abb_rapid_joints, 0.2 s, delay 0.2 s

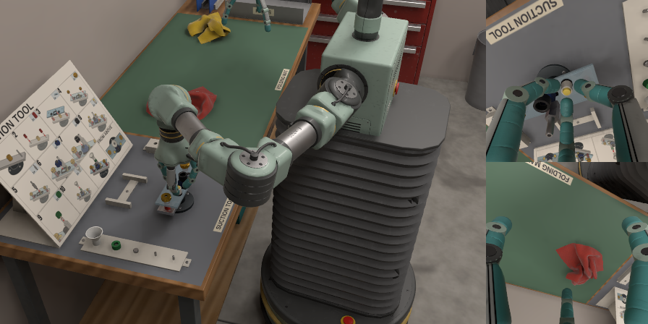R joints 112 41 -77 109 -118 141 110, 410 -191 1059, 0 0 -100, 0 100 0, 142, tips 0 -82 147, 71 41 147, -71 41 147. L joints 118 81 -110 118 -122 117 100, 364 435 895, 0 1 -100, -21 98 1, 21, tips 0 19 146, 16 -9 146, -16 -10 146. Torso joints 249. Base. Camera -156 1327 1784, 28 -73 -63, -93 -36 0
T_ROB_R: MoveAbsJ [112.2,40.8,-77.2,108.9,-118.3,140.6,110.1], vmax, fine, tool0;
T_ROB_R: g_MoveTo 142.1;
T_ROB_R: Set_thumb [0.0,-81.8,146.7];
T_ROB_R: Set_index [70.7,40.8,146.7];
T_ROB_R: Set_middle [-70.7,40.8,146.7];
T_ROB_L: MoveAbsJ [117.7,81.0,-109.5,118.0,-122.3,117.0,99.7], vmax, fine, tool0;
T_ROB_L: g_MoveTo 21.5;
T_ROB_L: Set_thumb [0.0,19.0,146.2];
T_ROB_L: Set_index [16.4,-9.4,146.4];
T_ROB_L: Set_middle [-15.8,-9.5,146.0];
Set_torso [249.2];
Set_base [0.0,0.0,0.0];

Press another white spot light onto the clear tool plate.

T_ROB_L: MoveAbsJ [124.0,76.1,-106.8,114.9,-121.3,126.9,87.4], vmax, fine, tool0;
T_ROB_L: g_MoveTo 24.7;
T_ROB_L: Set_thumb [0.0,20.4,146.2];
T_ROB_L: Set_index [17.3,-9.7,146.7];
T_ROB_L: Set_middle [-16.8,-9.9,146.3];
Set_base [-0.2,0.1,0.0];
